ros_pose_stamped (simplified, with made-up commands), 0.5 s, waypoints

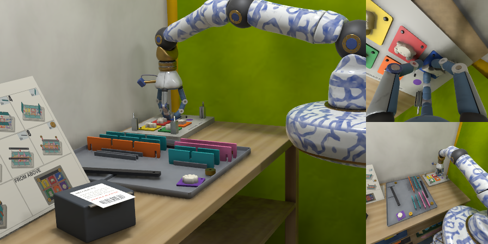R 683 -132 835, 0 0 -100, 16 -99 0, 23, tips 0 -18 146, 17 10 145, -18 10 145. Base. Camera -255 1605 1286, 44 -87 -24, -89 -45 -4
pose: {position: {x: 0.6834, y: -0.1319, z: 0.8355}, orientation: {x: -0.997, y: -0.082, z: 0.000, w: 0.002}}
gripper: {position: 0.0231}
thumb: {thumb_x: 0.0000, thumb_y: -0.0179, thumb_z: 0.1457}
index: {index_x: 0.0170, index_y: 0.0098, index_z: 0.1452}
middle: {middle_x: -0.0184, middle_y: 0.0104, middle_z: 0.1453}
base: {forward: 0.0000, left: 0.0000, turn_left: 0.000}

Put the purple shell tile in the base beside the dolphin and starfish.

pose: {position: {x: 0.6826, y: -0.1313, z: 0.8785}, orientation: {x: -0.997, y: -0.082, z: 0.000, w: 0.002}}
gripper: {position: 0.0254}
thumb: {thumb_x: 0.0000, thumb_y: -0.0210, thumb_z: 0.1467}
index: {index_x: 0.0177, index_y: 0.0097, index_z: 0.1461}
middle: {middle_x: -0.0191, middle_y: 0.0112, middle_z: 0.1468}
base: {forward: 0.0000, left: 0.0002, turn_left: 0.000}
